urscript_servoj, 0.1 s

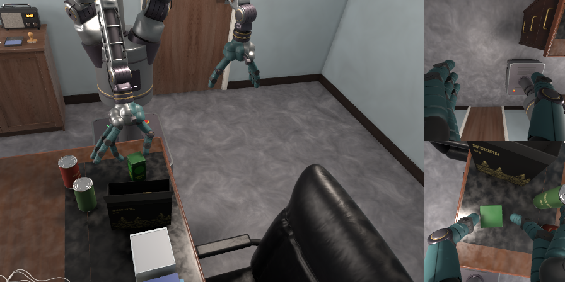R joints -31 53 -29 106 -7 3 98, 794 -51 919, 44 5 -90, 19 -98 4, 86, tips 0 -57 232, 37 164 206, 0 57 235, -37 164 206. L joints 0 18 -29 106 -12 50 70, 558 499 1094, 0 -1 -100, 0 -100 1, 202, tips 0 120 232, 37 -117 235, 0 -117 235, -37 -117 235. Torso joints 143. Camera 1884 -137 1975, -69 29 -66, 30 95 10
servoj([-0.5492, 0.9179, -0.4985, 1.8551, -0.1170, 0.0482, 1.7130]) # right
rq_move(147) # right
set_thumb([0.000, -0.057, 0.232]) # right
set_index([0.037, 0.164, 0.206]) # right
set_middle([0.000, 0.057, 0.235]) # right
set_ring([-0.037, 0.164, 0.206]) # right
servoj([-0.0066, 0.3106, -0.5052, 1.8424, -0.2070, 0.8785, 1.2214]) # left
rq_move(0) # left
set_thumb([0.000, 0.120, 0.232]) # left
set_index([0.037, -0.117, 0.235]) # left
set_middle([0.000, -0.117, 0.235]) # left
set_ring([-0.037, -0.117, 0.235]) # left
set_torso([0.143])

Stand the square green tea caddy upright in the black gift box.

servoj([-0.4900, 0.8902, -0.4503, 1.7952, -0.1354, 0.1734, 1.6777]) # right
rq_move(146) # right
servoj([-0.0069, 0.3095, -0.5055, 1.8432, -0.2078, 0.8780, 1.2219]) # left
set_index([0.037, -0.117, 0.234]) # left
set_middle([0.000, -0.117, 0.234]) # left
set_ring([-0.037, -0.117, 0.234]) # left
